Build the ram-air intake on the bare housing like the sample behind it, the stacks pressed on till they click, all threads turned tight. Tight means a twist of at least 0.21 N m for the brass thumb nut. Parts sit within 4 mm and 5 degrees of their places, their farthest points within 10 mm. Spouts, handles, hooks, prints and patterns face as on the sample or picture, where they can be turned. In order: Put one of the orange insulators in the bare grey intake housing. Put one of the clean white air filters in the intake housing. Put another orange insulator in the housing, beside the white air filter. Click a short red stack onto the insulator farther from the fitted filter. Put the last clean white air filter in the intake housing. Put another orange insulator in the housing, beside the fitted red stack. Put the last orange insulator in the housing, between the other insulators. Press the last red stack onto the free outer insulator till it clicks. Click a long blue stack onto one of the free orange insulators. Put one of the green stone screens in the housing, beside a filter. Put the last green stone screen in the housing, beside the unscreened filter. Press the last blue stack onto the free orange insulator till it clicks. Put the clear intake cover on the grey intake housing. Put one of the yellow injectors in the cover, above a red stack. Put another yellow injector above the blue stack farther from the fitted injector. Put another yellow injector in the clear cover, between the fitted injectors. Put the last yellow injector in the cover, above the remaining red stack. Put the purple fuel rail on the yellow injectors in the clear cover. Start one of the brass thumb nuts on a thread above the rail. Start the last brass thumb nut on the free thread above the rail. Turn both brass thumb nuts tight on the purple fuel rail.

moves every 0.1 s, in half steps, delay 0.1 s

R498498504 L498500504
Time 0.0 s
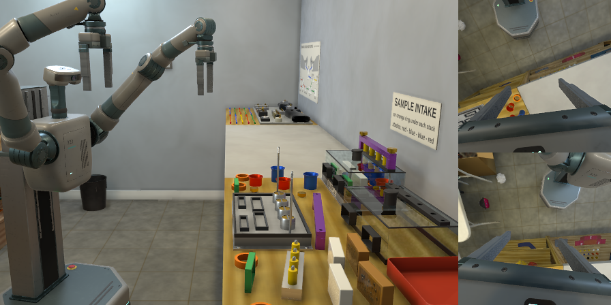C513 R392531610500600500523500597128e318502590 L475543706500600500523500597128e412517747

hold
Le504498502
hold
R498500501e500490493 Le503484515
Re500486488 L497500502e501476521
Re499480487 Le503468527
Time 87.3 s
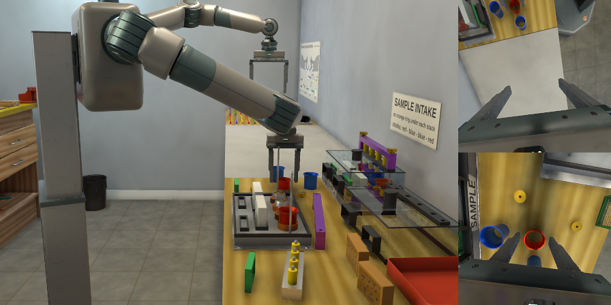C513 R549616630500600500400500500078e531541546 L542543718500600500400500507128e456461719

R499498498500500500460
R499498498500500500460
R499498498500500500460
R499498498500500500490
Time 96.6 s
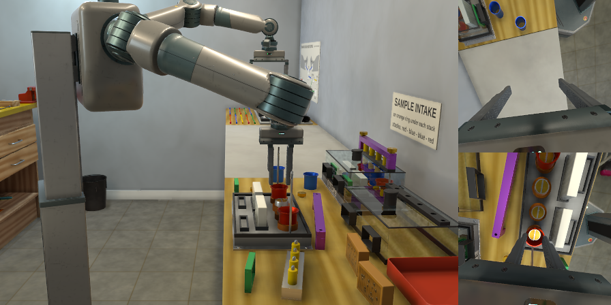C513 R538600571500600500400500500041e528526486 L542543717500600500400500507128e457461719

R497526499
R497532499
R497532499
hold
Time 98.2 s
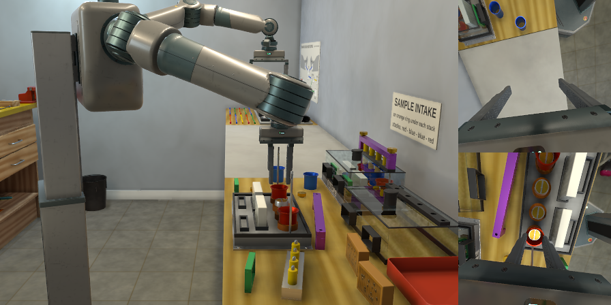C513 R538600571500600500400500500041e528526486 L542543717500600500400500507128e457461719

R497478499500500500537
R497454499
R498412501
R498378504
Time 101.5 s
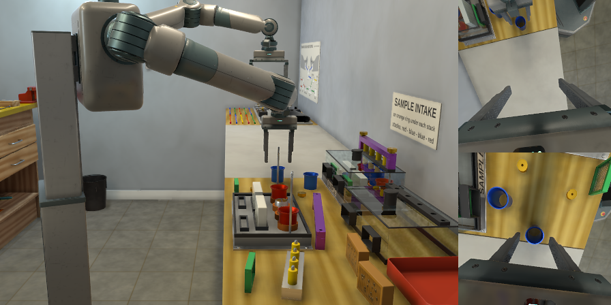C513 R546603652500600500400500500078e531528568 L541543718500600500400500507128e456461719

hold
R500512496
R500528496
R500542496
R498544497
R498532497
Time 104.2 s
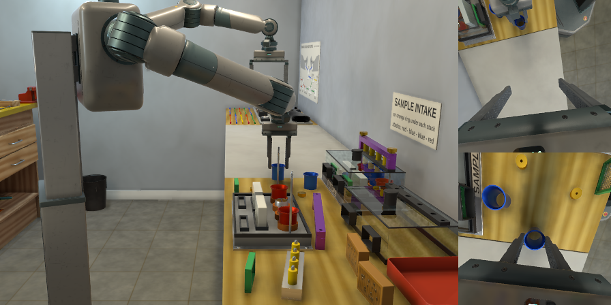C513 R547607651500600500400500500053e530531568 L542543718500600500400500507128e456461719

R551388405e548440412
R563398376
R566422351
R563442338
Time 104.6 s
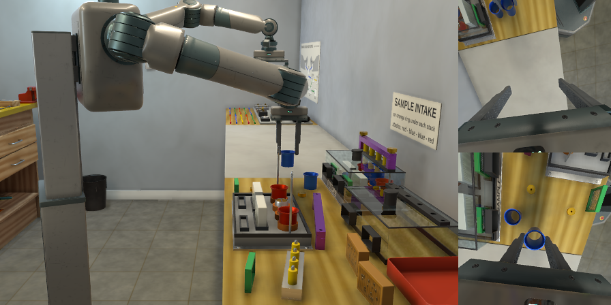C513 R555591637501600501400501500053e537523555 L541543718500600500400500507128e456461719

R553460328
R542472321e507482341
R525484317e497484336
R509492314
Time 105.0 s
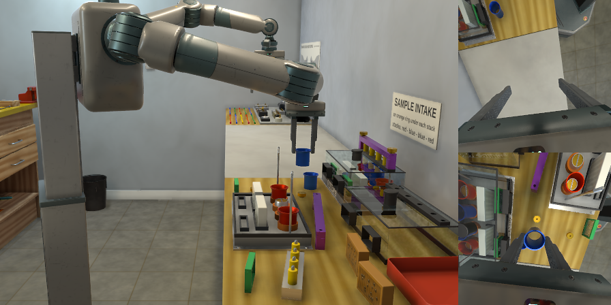C513 R563585610500600501400500500053e540519530 L542543717500600500400500507128e456461719

R490498314
R475498317
R458502320
R441504324
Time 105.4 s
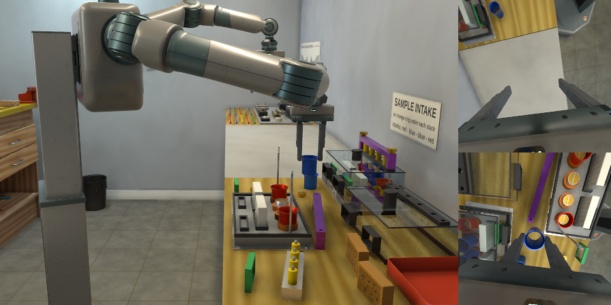C513 R562584580500600501400500500053e537517502 L542543717500600500400500507128e456461719

R427508331
R414512337
R404522347e411472358
R402530363
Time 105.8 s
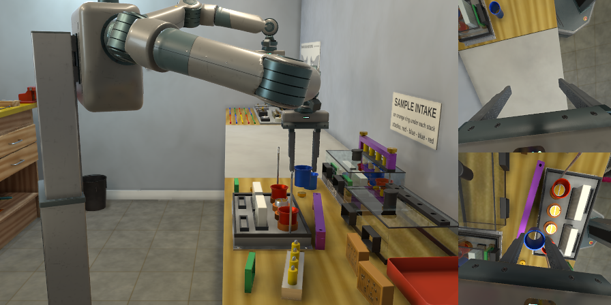C513 R551586553501600501400501500053e525515475 L542543717500600500400500507128e456461719

R419538395
R441538431
R467528464
R483516485
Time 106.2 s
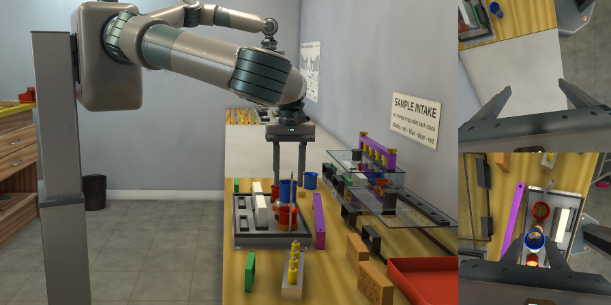C513 R539592537500600501400500500053e512511458 L541543717500600500400500507128e457461719

hold
hold
hold
hold
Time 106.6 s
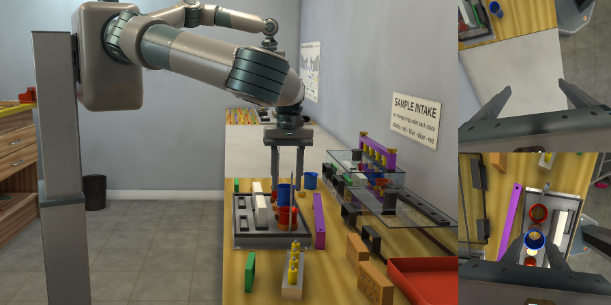C513 R538594536500600500400500500053e510511456 L542543717500600500400500507128e457461719

hold
hold
R498496504
R497496507
hold
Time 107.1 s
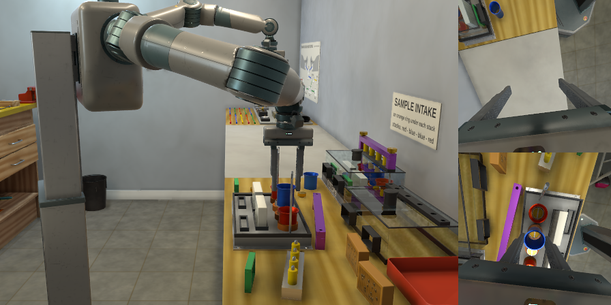C513 R538594536500600500400500500053e510511456 L542543717500600500400500507128e457461719

hold
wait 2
R497506499
R496514498
R496522498
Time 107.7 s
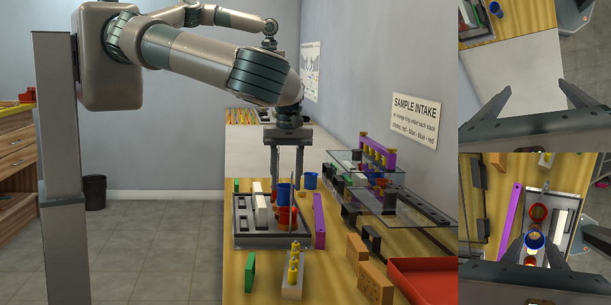C513 R538594537500600500400500500053e511512457 L542543717500600500400500507128e457461719

R497526499
R497530502
R497532502499498498500
R498530501
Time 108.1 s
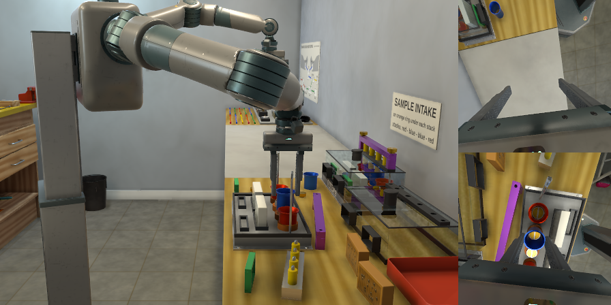C513 R538598536500600500400500500053e511513457 L542543717500600500400500507128e457461719

R497528499
R497526499
R497524499
R497518499
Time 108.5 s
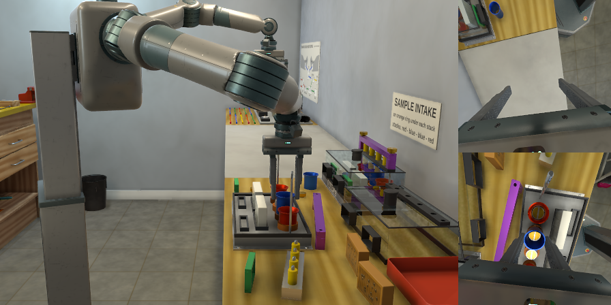C513 R538600536501600500400501500053e511514458 L541542717501600500400501507128e457461719

R497510499
R497506499
hold
hold
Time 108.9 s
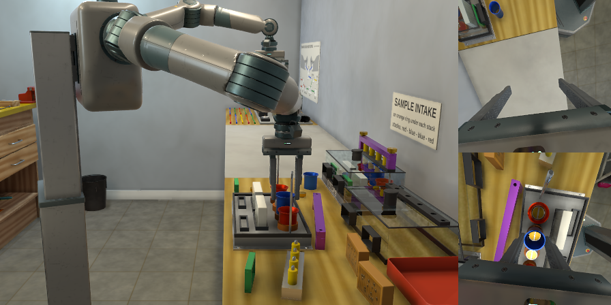C513 R538600536501600500400501500053e511515458 L542543717500600500400500507128e457461719

hold
hold
R498498501500500500500
hold
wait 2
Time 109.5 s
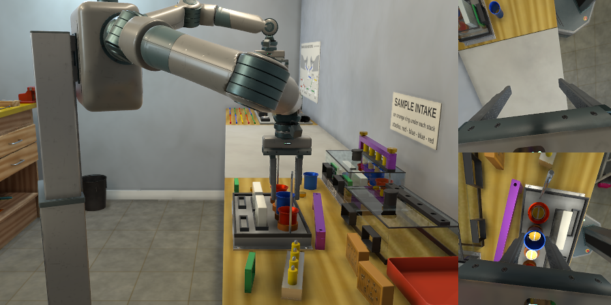C513 R538600536501600500400501500053e511515458 L542543717500600500400500507128e457461719

hold
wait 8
R498498501500500500513
hold
hold
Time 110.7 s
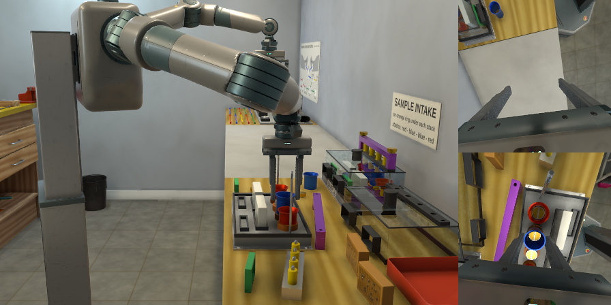C513 R538600536501600500400501500067e511514458 L542543717500600500400500507128e457461719

hold
hold
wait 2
R497482499500500500517
R492462495501498502500
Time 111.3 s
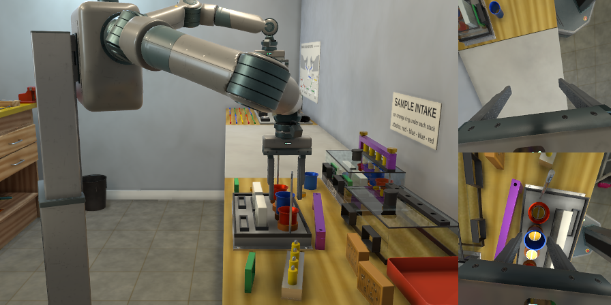C513 R538600536501600500400501500066e511514458 L542543717500600500400500507128e457461719

R472436475501486502500
R446420449500468504500
R418436413502448506500
R397464383504430509500
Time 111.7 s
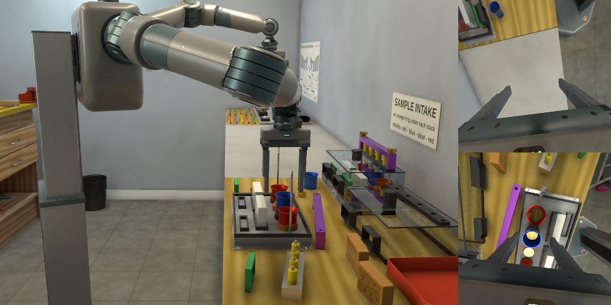C513 R535593533500600500400500493083e508510453 L542543717500600500400500507128e457461719

R393496360505420511500
R399516346506414513500
R413526339508412512500
R429530334509410511500
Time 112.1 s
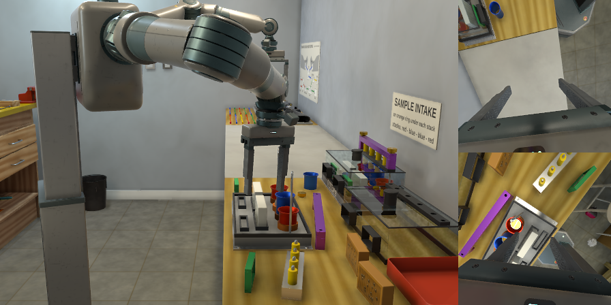C513 R519590513494600501411495454083e489497438 L541543717500600500400500507128e457461719

R447532329511412510500e393418459
R462534327511414510500e410434470
R480536328513418509500
R492536332512422507500
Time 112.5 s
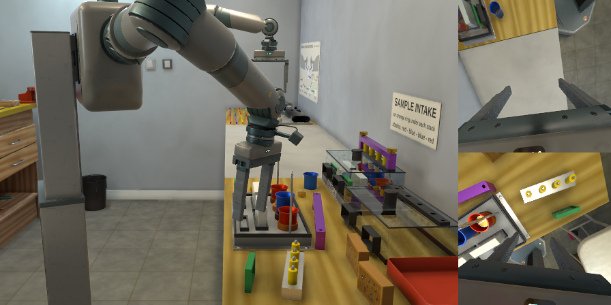C513 R510595486487599503443495418083e470483430 L542543717500600500400500507128e457461719

R500534360510434505500
R502530396508452505500
R504520440506470501500
R500510471
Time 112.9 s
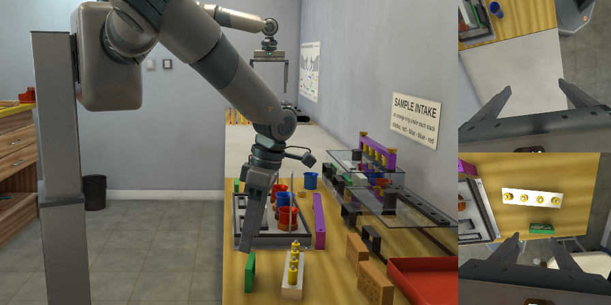C513 R509601463482598504477500403083e465479429 L542543717500600500400500507128e457461719

hold
hold
hold
hold
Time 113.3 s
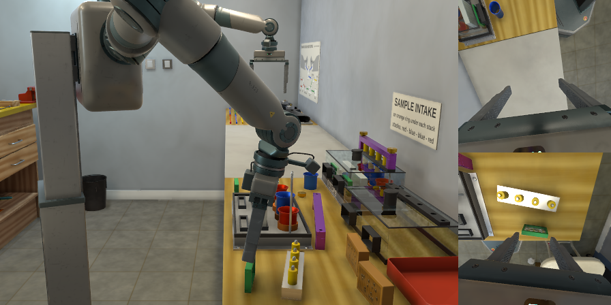C513 R509603459482598504483501401083e465479429 L542543717500600500400500507128e457461719

R498498501500500500517
hold
hold
hold
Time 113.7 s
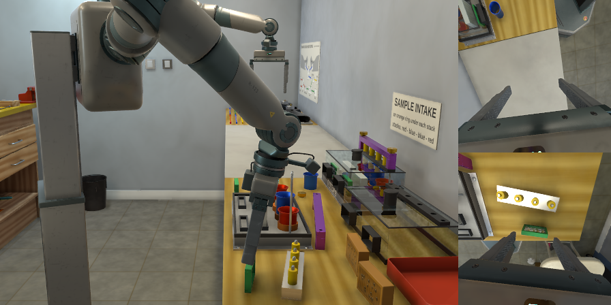C513 R509603459482598504483501401100e465479429 L542543717500600500400500507128e457461719

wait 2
R497516502
R497532502498502501500
R497546502
R497548502
R498536501
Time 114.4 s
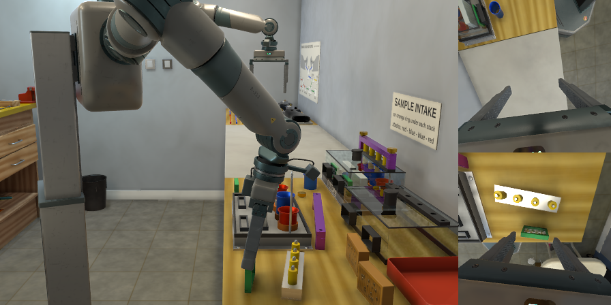C513 R509607459481598504483500402100e467481429 L542543717500600500400500507128e457461719

hold
hold
hold
hold
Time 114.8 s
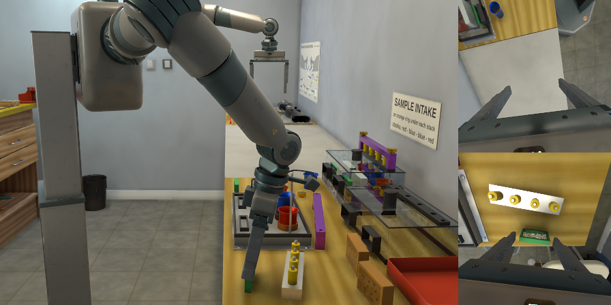C513 R509612459481598503482500402100e470483430 L542543717500600500400500507128e457461719

hold
R498498501500500500472
hold
hold
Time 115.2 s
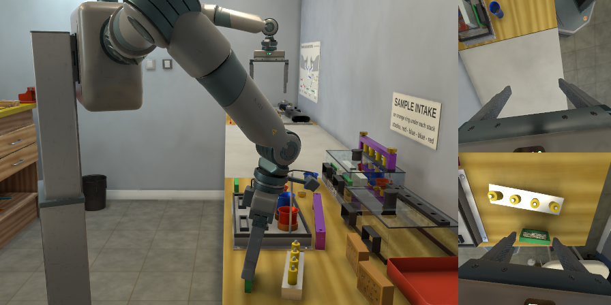C513 R509612459481598503482500402083e470483430 L542543717500600500400500507128e457461719

hold
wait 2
R497480502499500498504
R497458509
R496424531500496500500
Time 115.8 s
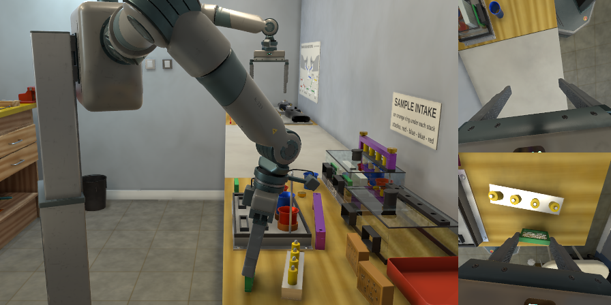C513 R509611459481598503482500402079e470483430 L542543717500600500400500507128e457461719

R496400560500494500500e470478493
R494402601500492500500e485496495
R493420633500490500500
R493448656501488502500
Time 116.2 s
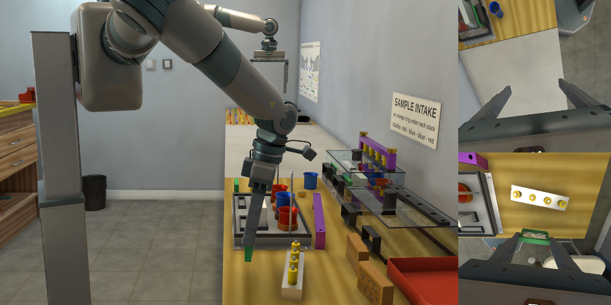C513 R509597470482598502485500401079e465479429 L541543717500600500400500507128e457461719

R494472668501486502500
R495492674501486502500
R494504675502488499500
R493514671502488499500
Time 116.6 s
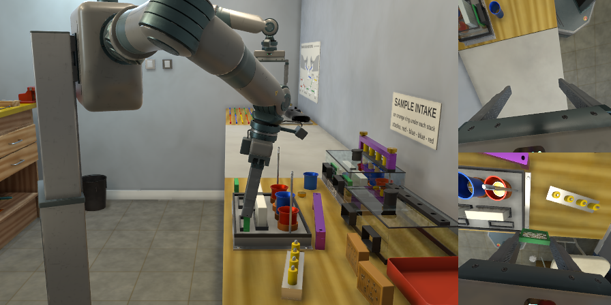C513 R509592496481598501493499400079e475487432 L542543717500600500400500507128e457461719

R493522659502488499500
R493530626
R494532587500494500500
R494524547
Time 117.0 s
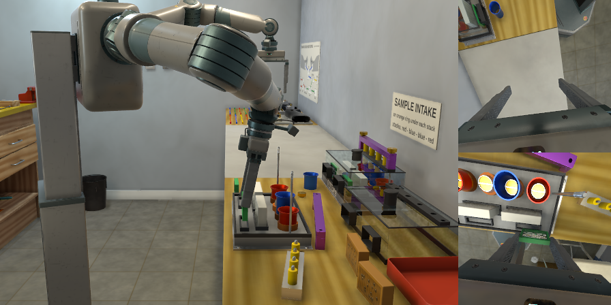C513 R509596520481598500499500400079e494503442 L542543717500600500400500507128e457461719

hold
R497504507
hold
hold
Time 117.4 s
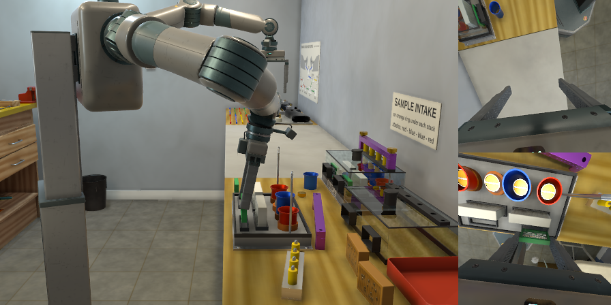C513 R508599524481598500500500400079e498508445 L542543717500600500400500507128e457461719

hold
R499506503501500502500
R499514503
R498520501
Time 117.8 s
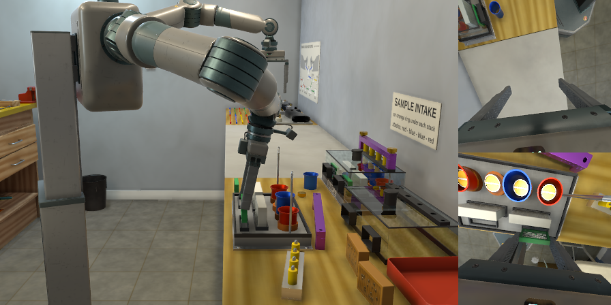C513 R509600524480598500500500400079e499508446 L542543717500600500400500507128e457461719

R498524501
R497524499
R497520499
R498514501
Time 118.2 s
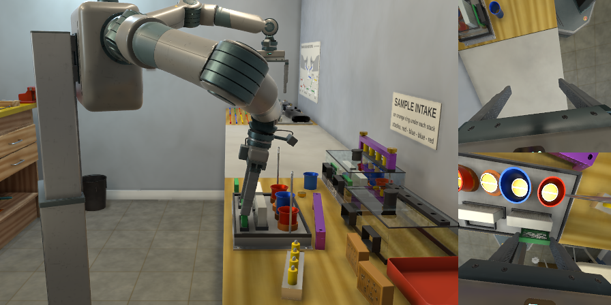C513 R509604524480598500500500400079e499510446 L542543717500600500400500507128e457461719

R498506501
hold
hold
R498498501
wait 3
R497498499500500500511
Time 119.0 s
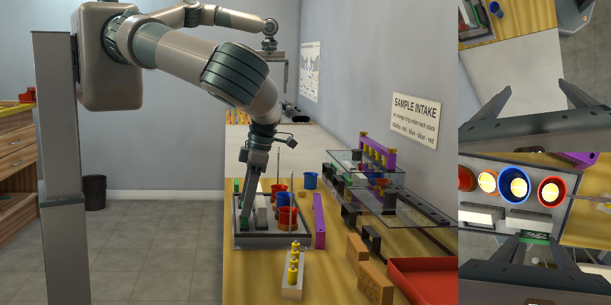C513 R509605524480598500500500400079e499511447 L542543717500600500400500507128e457461719

hold
hold
hold
hold
